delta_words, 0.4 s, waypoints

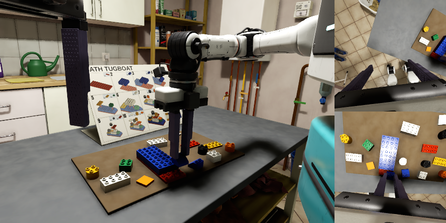R 39 242 507, 0 100 0, 82 0 57, 24. L -135 83 205, 0 100 0, 32 0 95, 128. Base. Camera 318, 1 26 97, 100 -3 0

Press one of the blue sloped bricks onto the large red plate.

R left 2 down 16 near 4 tipaway 0 close 24 B500500500
